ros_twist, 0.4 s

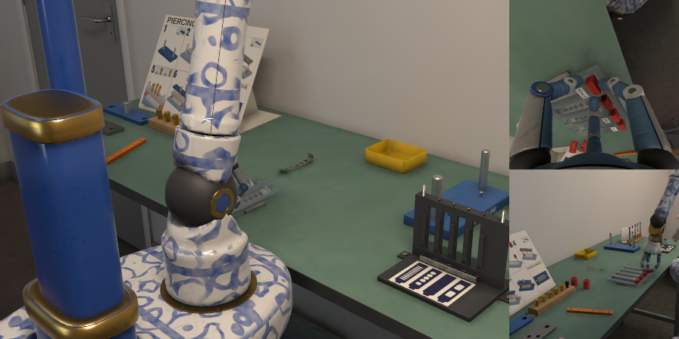R 287 239 33, 14 7 -99, -53 85 -2, 30, tips 0 -28 147, 14 8 148, -22 12 147. Base. Camera -522 -790 663, 61 69 -40, 74 -67 -4

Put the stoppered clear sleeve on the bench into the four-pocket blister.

twist: {linear: {x: 0.000, y: 0.000, z: 0.070}, angular: {x: 0.00, y: 0.00, z: 0.00}}
gripper: {position: 0.032}
thumb: {thumb_x: 0.000, thumb_y: 0.000, thumb_z: 0.000}
index: {index_x: -0.003, index_y: 0.001, index_z: -0.002}
middle: {middle_x: 0.000, middle_y: 0.000, middle_z: 0.000}
cmd_vel: {linear: {x: 0.000, y: 0.000}, angular: {z: 0.000}}
